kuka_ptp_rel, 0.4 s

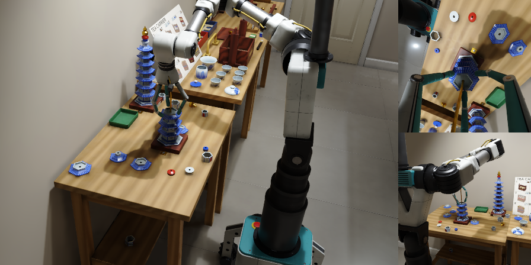R joints 116 26 -109 119 101 -84 92, 501 -63 167, -1 -18 -98, 100 -7 0, 60, tips 0 -36 199, 31 18 199, -32 18 200. Torso joints 274. Base. Camera 96 1237 979, 18 -81 -55, -97 -25 6

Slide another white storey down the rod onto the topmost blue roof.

PTP_REL {A1 3.03, A2 -6.11, A3 6.21, A4 -6.27, A5 6.61, A6 -4.41, A7 -1.12}
GRIP(46.6)
SET_thumb({thumb_x 0.0, thumb_y 4.8, thumb_z 0.3})
SET_index({index_x -6.1, index_y -4.0, index_z -0.2})
SET_middle({middle_x 7.6, middle_y -3.5, middle_z -1.0})
